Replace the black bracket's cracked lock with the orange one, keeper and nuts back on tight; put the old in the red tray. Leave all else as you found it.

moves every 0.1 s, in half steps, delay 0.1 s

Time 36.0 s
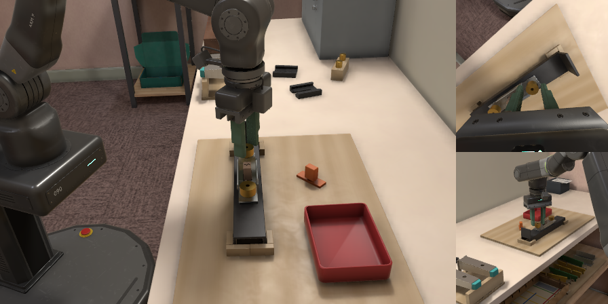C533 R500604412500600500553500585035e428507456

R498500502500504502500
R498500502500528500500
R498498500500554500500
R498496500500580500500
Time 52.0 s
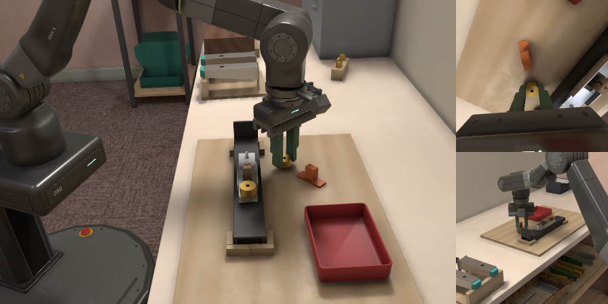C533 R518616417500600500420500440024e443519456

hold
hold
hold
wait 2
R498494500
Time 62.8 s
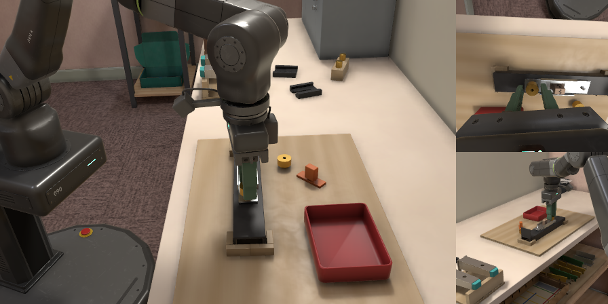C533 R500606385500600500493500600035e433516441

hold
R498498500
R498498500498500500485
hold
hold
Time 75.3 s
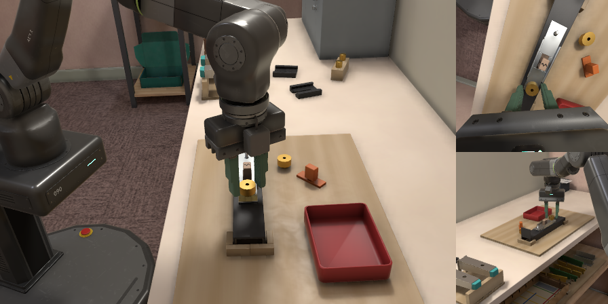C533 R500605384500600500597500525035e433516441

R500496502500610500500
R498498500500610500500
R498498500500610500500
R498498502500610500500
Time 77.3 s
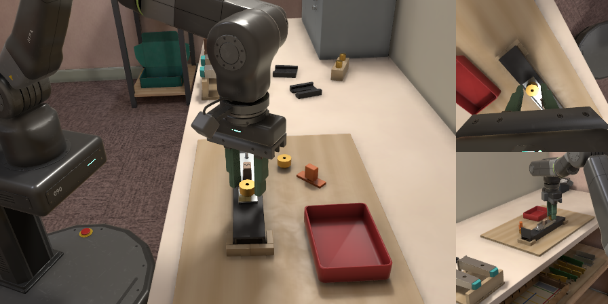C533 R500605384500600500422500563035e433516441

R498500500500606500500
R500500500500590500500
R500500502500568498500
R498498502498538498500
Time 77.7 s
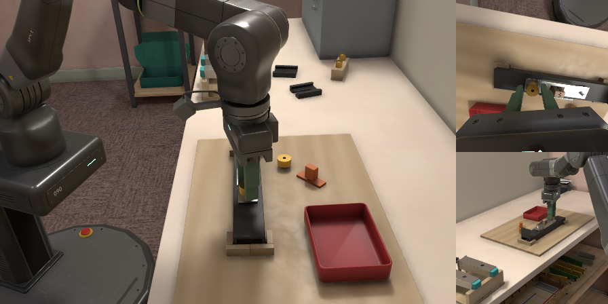C533 R500606384500600500484500599035e434516441

hold
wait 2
R498500502500500500485
hold
R498498500
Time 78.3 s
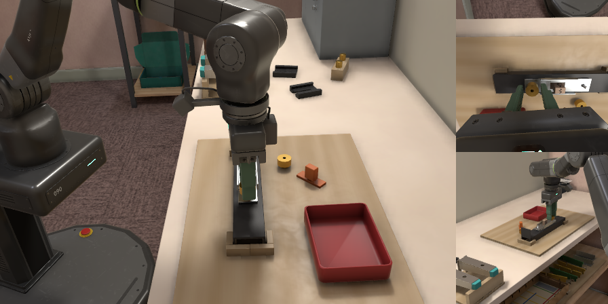C533 R500606384500600500495500600035e433516442

hold
hold
hold
R500498500500486500500
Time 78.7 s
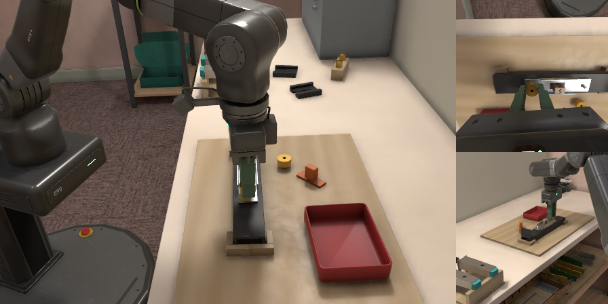C533 R500606385500600500495500600024e433516441

R500498500500460500494
R500498500500430500500
R498498500500406500500
R498498500500394500500
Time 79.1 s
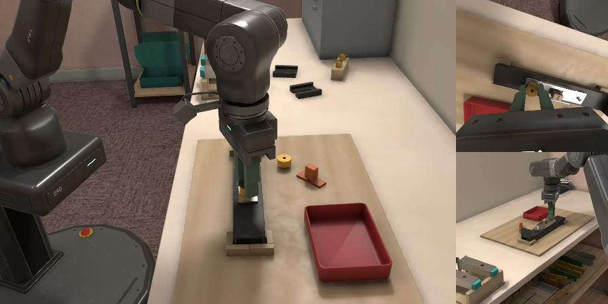C533 R500606385500600500458500591024e433516441

R498498500500390500500
R498498500500390500500
R498498500500390502500
R498498500500390502500
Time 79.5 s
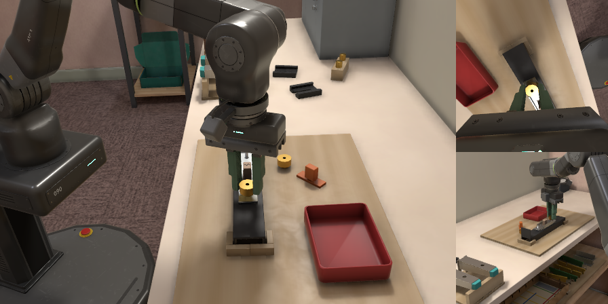C533 R500606385500600500404500530024e433516441

R498498500500392500500
R498498500500392500500
R498498500500390502500
R498498500500390502500
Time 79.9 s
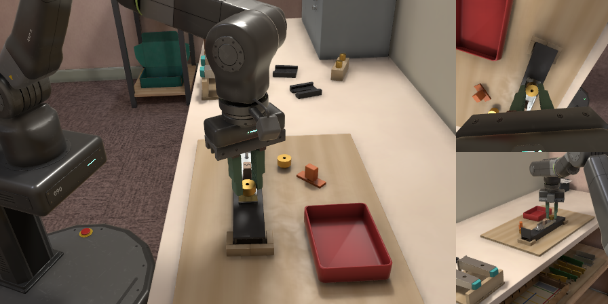C533 R500606385500600500414500449024e433516441

R498498500500390500500
R498498500500390500500
R500498500498390500500
R500498500498390500500
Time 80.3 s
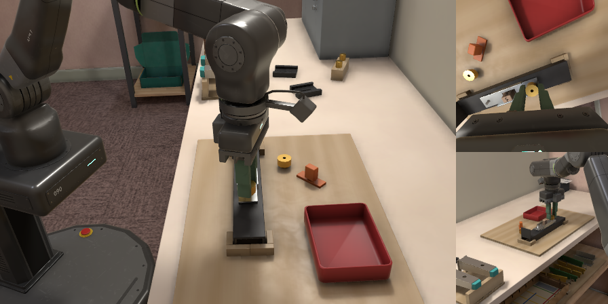C533 R500606385500600500480500402024e433516441

R500498500500390500500
R498498500500390500500
R498498500498390500500
R498498500498390500500
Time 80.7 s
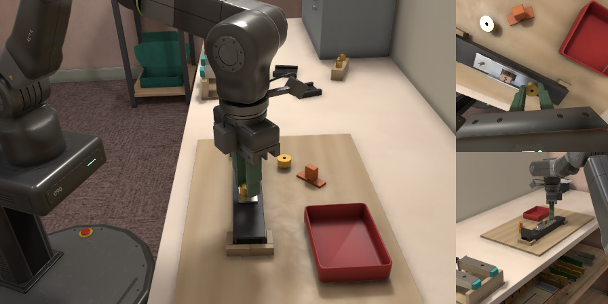C533 R500606385500600500567500426024e433516441

R498498500500390500500
R500498500500390500500
R500498500500390500500
R498498500500390500500
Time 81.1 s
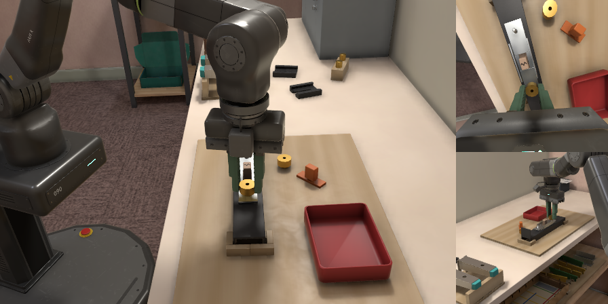C533 R500606384500600500600500490024e433516441

R498498500500392500500
R498498500500402500500
R498498500500418500500
R498498500500446500500
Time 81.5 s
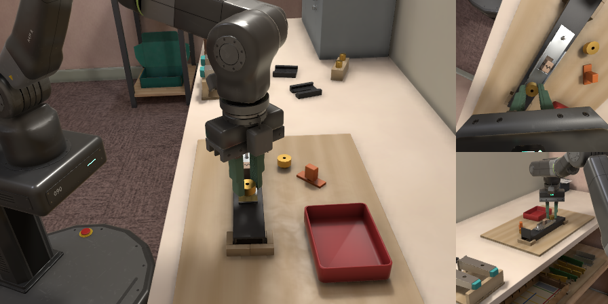C533 R500606384500600500578500562024e433516441

R498498500500476500500
hold
hold
R498498500500502500511
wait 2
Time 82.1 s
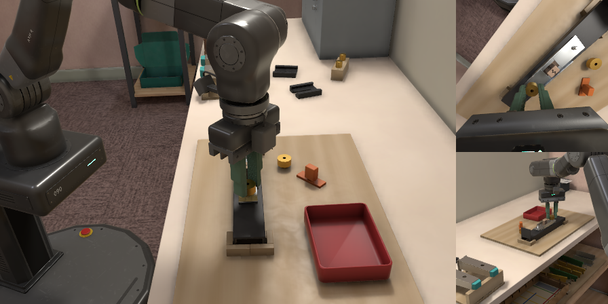C533 R500606384500600500566500575024e433516441

hold
hold
R500498502
R500498502500504500500
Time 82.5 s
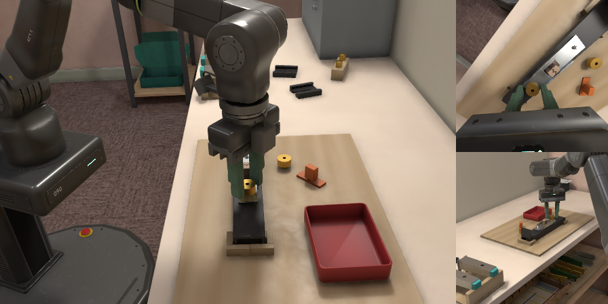C533 R500606384500600500567500575035e433516441

R498498502500526500500
R498498502500554500500
R498496502500580500500
R498496502498600500500
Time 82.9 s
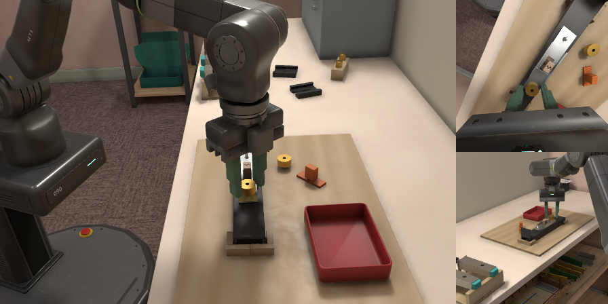C533 R500605384500600500590500545035e433516441

R498496500498608500500
R500498502500610500500
R500498502500610500500
R498498502500610500500
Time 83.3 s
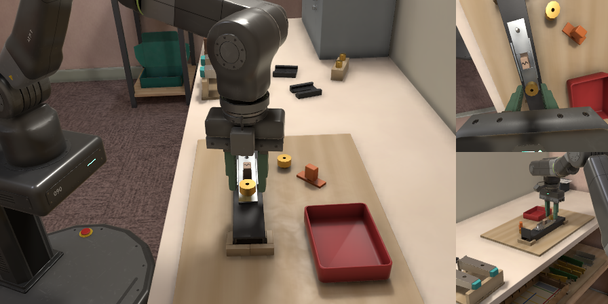C533 R500605384500600500593501464035e433516441

R498498500500610500500
R498498500498610500500
R498500502498608500500
R498498502500608498500
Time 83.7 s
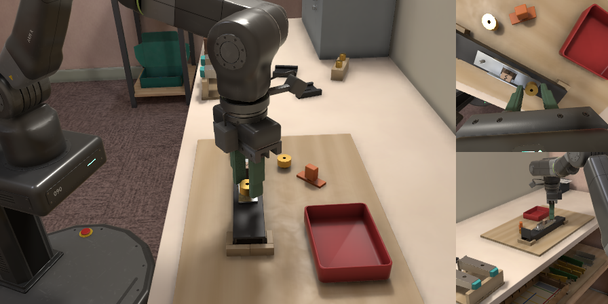C533 R500605384499600500536500407035e433516442

R498498500500610498500
R498498500500610500500
R500500502500610500500
R500500502500610500500
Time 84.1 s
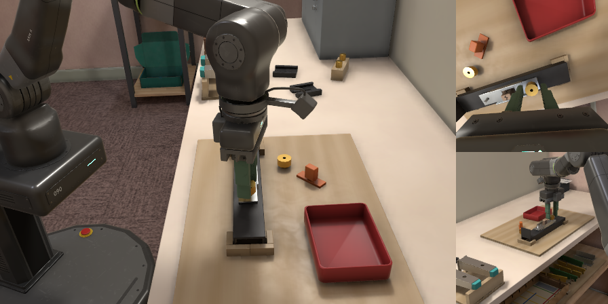C533 R500605384500600500455500411035e433516441

R498498502500610500500
R498498502500610500500
R498498500500610500500
R498498500500608500500
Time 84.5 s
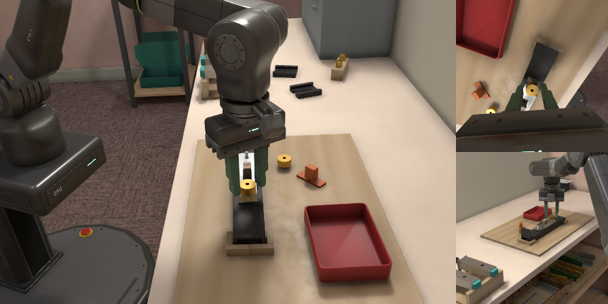C533 R500605384500600500407500464035e433516441

R498500502500608500500
R498500502498610500500
R498500502498610500500
R498500502500610498500
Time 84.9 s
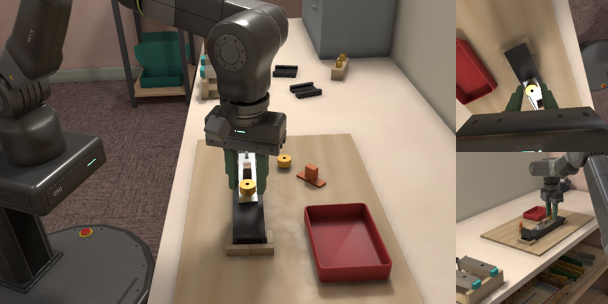C533 R500606384499600500416499554035e433516441

R500500500500610498500
R500498500500606500500
R498500502500590500500
R498500502498568500500
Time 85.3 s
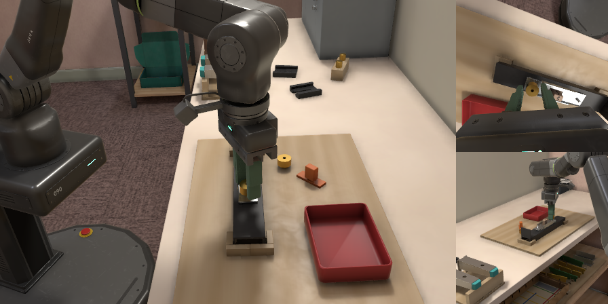C533 R500606384500600500471500596035e433516441

R498498500498538500500
hold
hold
hold
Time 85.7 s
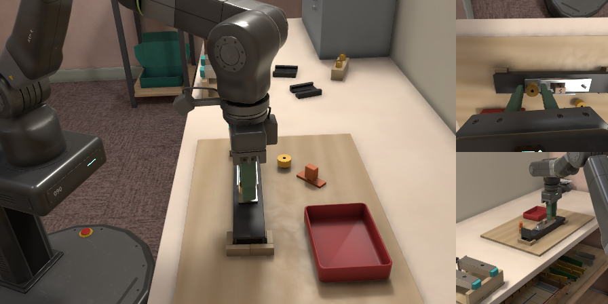C533 R500606384500600500494500600035e433516441

R498498502500500500485
hold
hold
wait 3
R500500500500486500494
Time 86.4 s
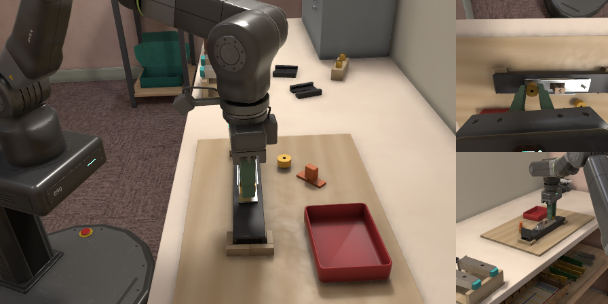C533 R500606385499600500494500600024e433516441

R500500500500460500500
R500500500500432500500
R498500500502408500500
R498500502502394500500
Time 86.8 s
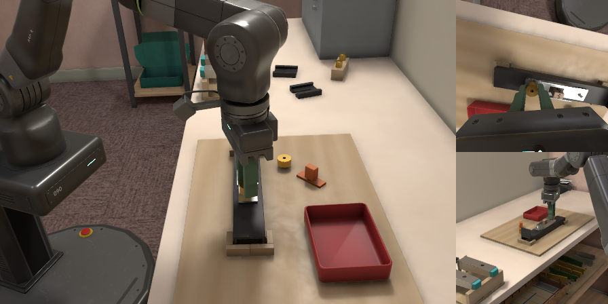C533 R500606384499600500466500594024e433516441

R498500502502390500500
R498500502502390500500
R498498502502390500500
R498498502502390502500
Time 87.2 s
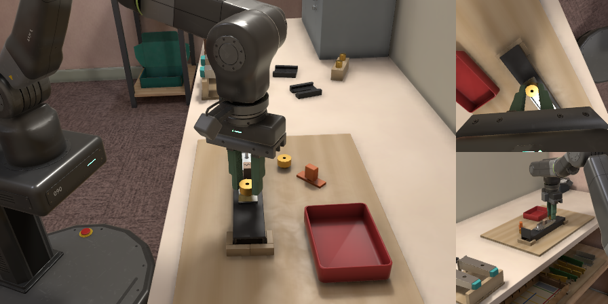C533 R500606384500600499405500530024e433516442

R498498502500390502500
R498498502500390502500
R498498500502390502500
R498498500500390502500
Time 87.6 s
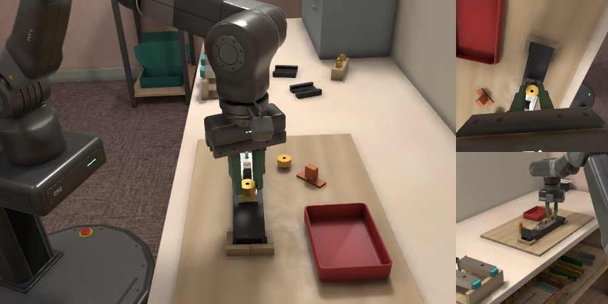C533 R500606384500600500409500458024e433516442

R498500500500390500500
R498498500500390500500
R498498500500390502500
R498498500500390502500
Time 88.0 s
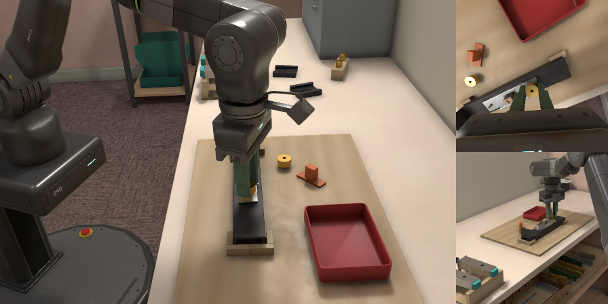C533 R500606385501600500470500405024e433516441

R498498500498390500500
R498498500498390500500
R498498500498390502500
R498498500498390500500
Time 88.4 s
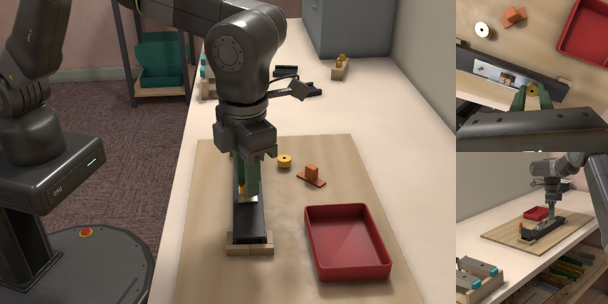C533 R500606385500600500551500414024e433516441

R498498500498392500500
R498498500498392500500
R498498500500390500500
R498498500500390500500
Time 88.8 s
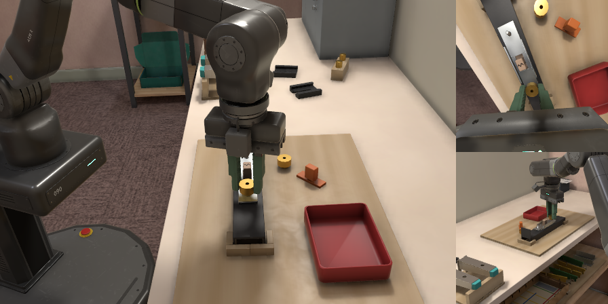C533 R500606385500600500599500490024e433516441

R498498500498390500500
R500498500500400500500
R500498500500420500500
R500498500500448498500
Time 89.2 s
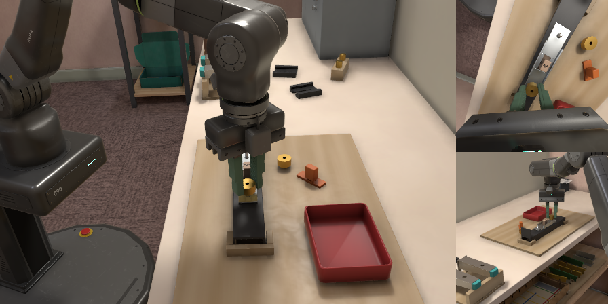C533 R500606385499600500578500562024e433516441

R500498500500476498500
hold
hold
R500498500500502500511
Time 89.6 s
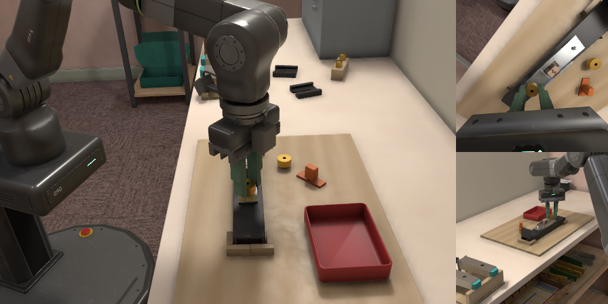C533 R500606385500600500566500575024e433516441

hold
hold
hold
hold
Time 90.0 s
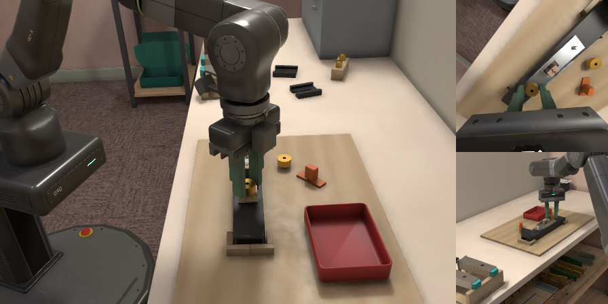C533 R500606384499600500566500575035e433516441

hold
hold
R498498502500512500500
R498498502500532500500
R498496502500564500500
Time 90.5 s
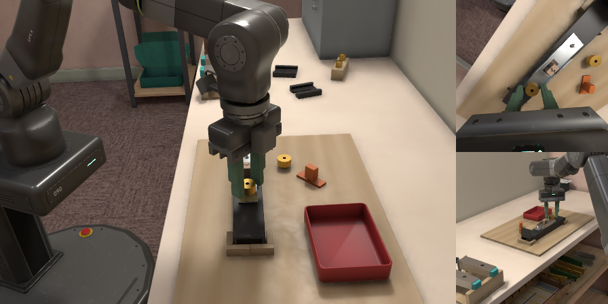C533 R500606384499600500572500570035e433516441

R498496502498592500500
R498496500498606500500
R498498502500608498500
R498498500500608498500
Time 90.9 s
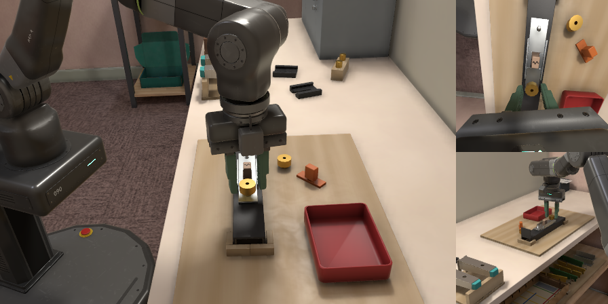C533 R500605384500600500600500507035e433516441

R498498500500610500500
R500500502500610500500
R500500502500608500500
R498498502500608500500
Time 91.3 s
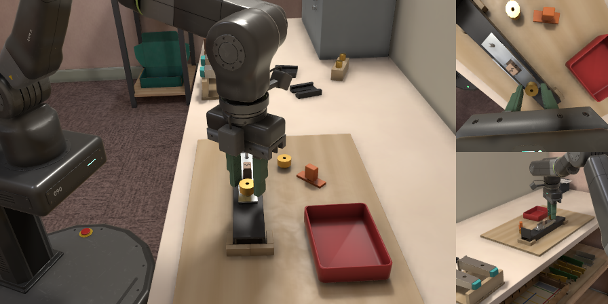C533 R500605384500600500573500431035e433516441

R498498500500610500500
R498500500500610500500
R498502502500608500500
R498500502500608500500
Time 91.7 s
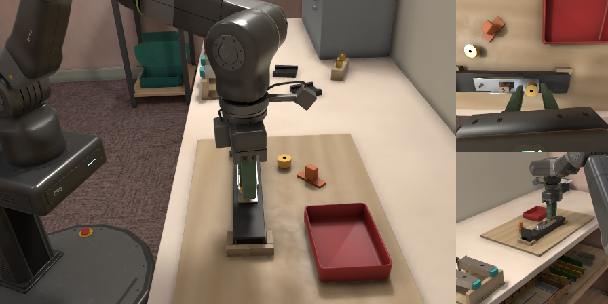C533 R500605384500600500498500400035e433516441

R498498502500604500500
R498500500500576500500
R498500500500544500500
R500500502500520500500
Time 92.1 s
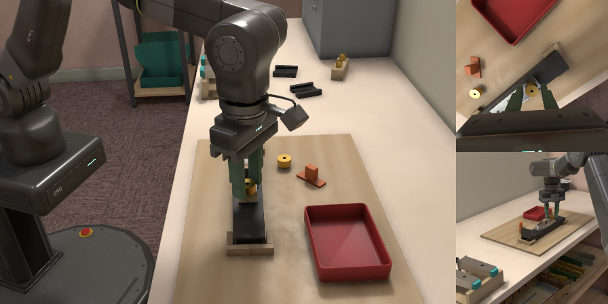C533 R500606384500600500437500422035e433516441

hold
hold
R498498500
R498498500500500500485
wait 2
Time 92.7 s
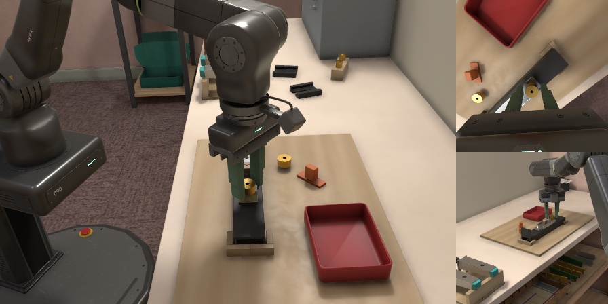C533 R500606384500600500433500425035e433516441

hold
R498498502500498500500
R498498502500488500500
R498498502500470500494
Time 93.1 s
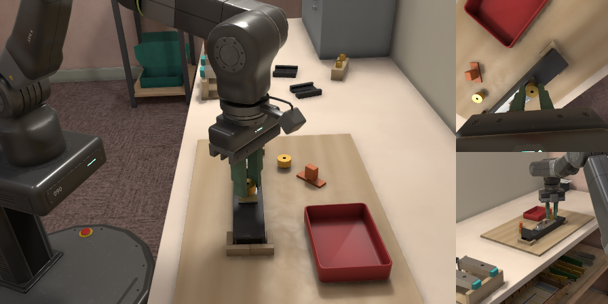C533 R500606384500600500434500425024e433516441

R498496500500440500500
R498496500500412500500
R498496500500400500500
R498494500500398500500
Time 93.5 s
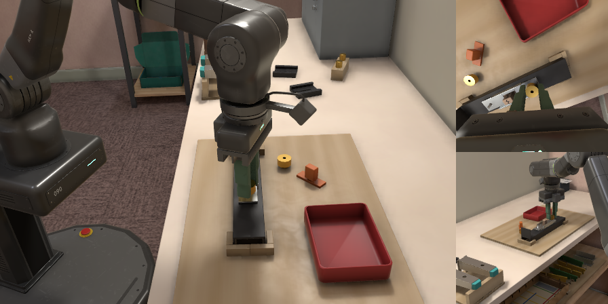C533 R500606384500600500481500402024e433516441

R498496500500398500500
R498496500500404500500
R498496500500430500500
R498496500500458500500
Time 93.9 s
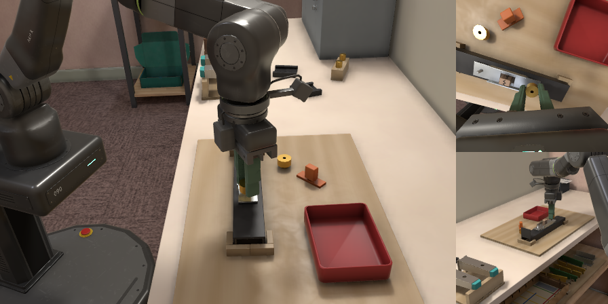C533 R500605384500600500551501414024e433516441

R498496500498480500500
hold
hold
R498498500
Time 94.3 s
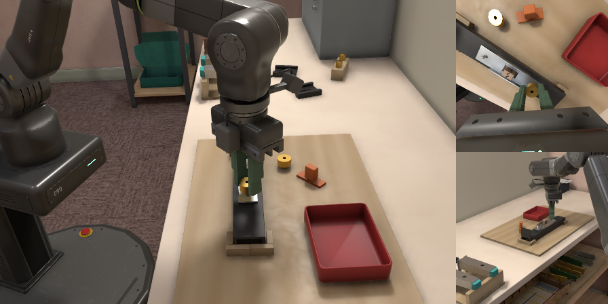C533 R500605384499600500562500422024e433516442

hold
R498496500
R498492500
R498486500
R500484502
R515490504
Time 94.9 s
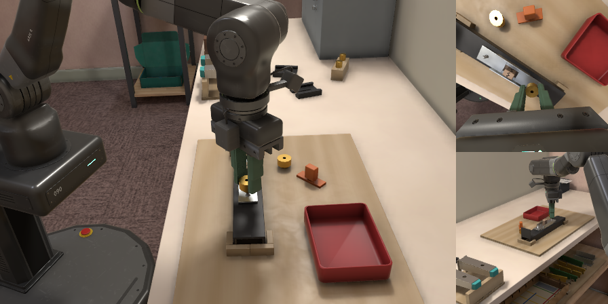C533 R500604384499600500562500421024e433516442

R531498509
R550510513
R558522516500502498500
R554538514
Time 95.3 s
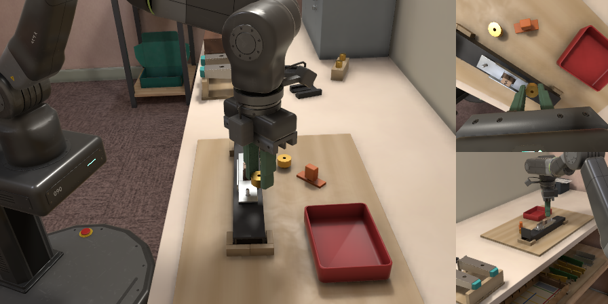C533 R506603386499600500562500421024e437519442

R541548512500502500500
R527546507
R517536506
R506520503
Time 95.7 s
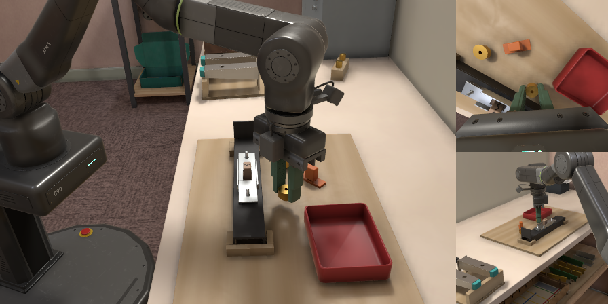C533 R516613388499600500561500421024e445528441

R500510502
hold
hold
R498500500500502500526
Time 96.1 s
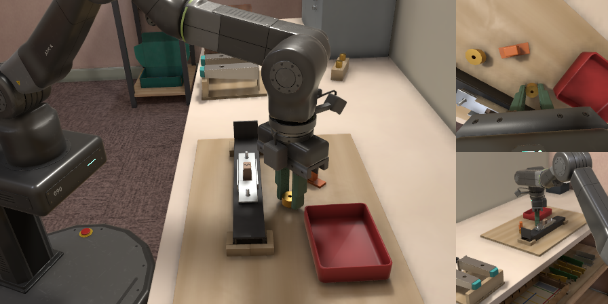C533 R517616388500600500561500421024e446529441

hold
hold
hold
hold
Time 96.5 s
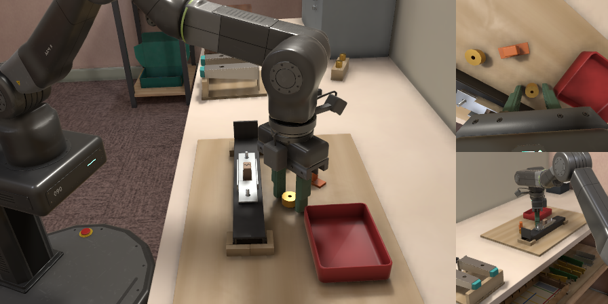C533 R517617388499600500560500420049e446529441

hold
R498494502
R498486502
R496472502500492500500
R492458505500482500500
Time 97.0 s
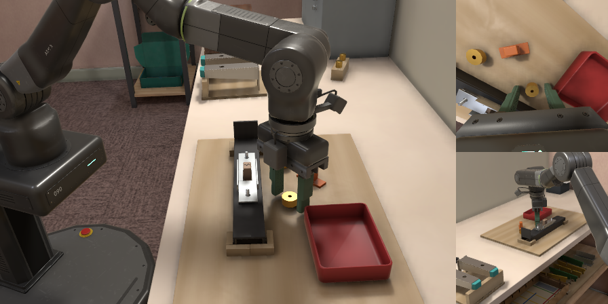C533 R517615388500600500561500420050e446528441

R485450510500468500500
R475448515500450500500
R466456518500440500500
R458468523500436500500
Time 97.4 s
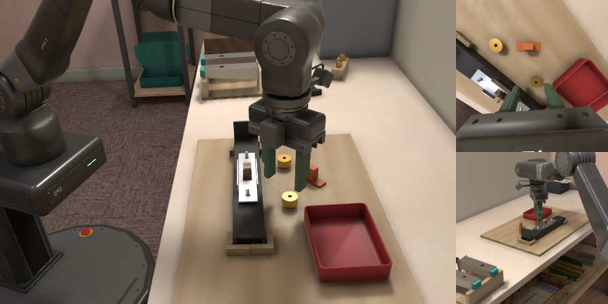C533 R514605390500600500578500437050e442523443

R453482527502436500500
R449492530502438500500
R454498525500448500500
R468498518500464500500
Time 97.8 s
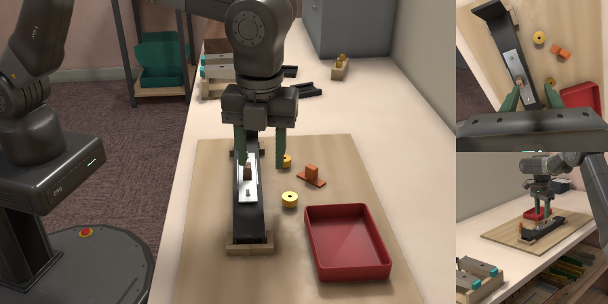C533 R503601396500600500599500486050e431512449

R481500510500482500500
R492500505500494500500
hold
hold
